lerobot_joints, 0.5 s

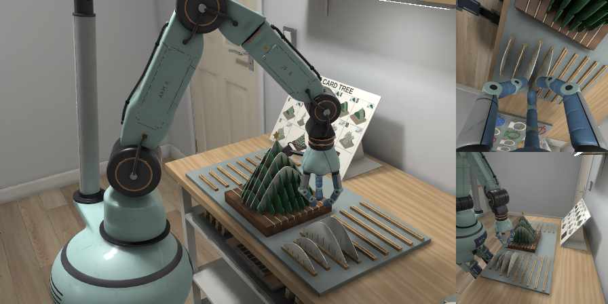R joints 24 14 117 6 41 -22, 375 -166 161, 2 0 -100, 99 -11 2, 19, tips 0 -18 147, 15 9 146, -15 9 147. Torso joints 268. Base. Camera -313 -957 797, 43 79 -43, 86 -50 -5
{"j1.pos": 23.7, "j2.pos": 14.2, "j3.pos": 116.7, "j4.pos": 6.0, "j5.pos": 40.8, "j6.pos": -22.0, "grip.pos": 14, "thumb_x.pos": 0.0, "thumb_y.pos": -17.7, "thumb_z.pos": 146.6, "index_x.pos": 15.2, "index_y.pos": 9.0, "index_z.pos": 146.4, "middle_x.pos": -15.3, "middle_y.pos": 8.9, "middle_z.pos": 146.8, "t1.pos": 268.1, "forward.pos": 0.0, "left.pos": 0.0, "turn_left.pos": 0.0}

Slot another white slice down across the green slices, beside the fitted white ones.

{"j1.pos": 25.1, "j2.pos": 19.7, "j3.pos": 115.1, "j4.pos": 5.6, "j5.pos": 38.0, "j6.pos": -29.4, "grip.pos": 14, "thumb_x.pos": 0.0, "thumb_y.pos": -17.8, "thumb_z.pos": 146.5, "index_x.pos": 15.4, "index_y.pos": 9.0, "index_z.pos": 146.4, "middle_x.pos": -15.4, "middle_y.pos": 8.2, "middle_z.pos": 146.7, "t1.pos": 268.1, "forward.pos": 0.0, "left.pos": 0.2, "turn_left.pos": 0.0}
